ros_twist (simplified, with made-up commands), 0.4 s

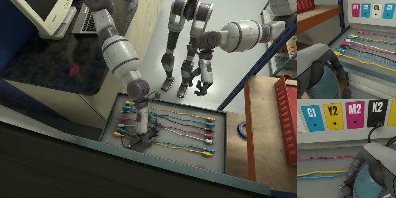R 797 170 801, 0 58 -82, 100 0 0, 13, tips 24 35 133, 26 82 135, 8 55 93. L 494 239 844, 38 -26 -89, -57 -82 -1, 17, tips 24 -32 133, 25 -84 135, 9 -55 93. Base. Camera 947 270 1539, -38 -28 -88, -48 88 -7

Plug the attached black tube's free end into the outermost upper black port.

right_twist: {linear: {x: -0.009, y: 0.023, z: 0.019}, angular: {x: -0.14, y: 0.07, z: -0.08}}
right_gripper: {position: 0.013}
right_thumb: {thumb_x: 0.000, thumb_y: 0.000, thumb_z: 0.000}
right_index: {index_x: 0.002, index_y: -0.002, index_z: -0.002}
right_middle: {middle_x: 0.000, middle_y: -0.003, middle_z: 0.000}
left_twist: {linear: {x: 0.000, y: 0.000, z: 0.000}, angular: {x: 0.00, y: 0.00, z: 0.00}}
left_gripper: {position: 0.017}
left_thumb: {thumb_x: 0.000, thumb_y: 0.000, thumb_z: 0.000}
left_index: {index_x: 0.000, index_y: 0.000, index_z: 0.000}
left_middle: {middle_x: 0.000, middle_y: 0.000, middle_z: 0.000}
cmd_vel: {linear: {x: 0.000, y: 0.000}, angular: {z: 0.000}}
